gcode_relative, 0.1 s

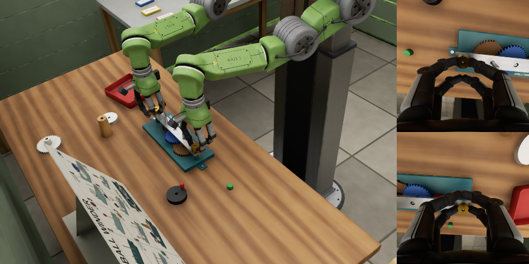R 491 -114 921, 0 0 -100, 8 -100 0, 0, tips 18 -8 143, 18 4 141, -18 17 146, -18 -17 146. L 457 111 920, 0 0 -100, 8 -100 0, 18, tips 18 17 147, 18 -18 146, -18 -6 142, -18 5 143. Base. Camera 907 908 1780, -37 -65 -67, -82 57 -10

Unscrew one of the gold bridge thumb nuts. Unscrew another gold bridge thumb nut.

T1 G91 G1 X-0.5 Y1.3 Z0.0 A0.0 B0.1 C3.8 S0.3
T1 M100 (thumb) 0.0 -2.6 0.8
T1 M100 (index) 0.0 3.4 1.8
T1 M100 (middle) 0.0 3.0 1.4
T1 M100 (ring) 0.0 -3.1 1.8
T2 G91 G1 X0.1 Y-1.1 Z0.0 A-0.1 B-0.2 C4.0 S3.2
T2 M100 (thumb) -0.1 4.0 1.9
T2 M100 (index) 0.0 -5.1 3.0
T2 M100 (middle) 0.0 -3.1 1.6
T2 M100 (ring) 0.0 3.1 1.6
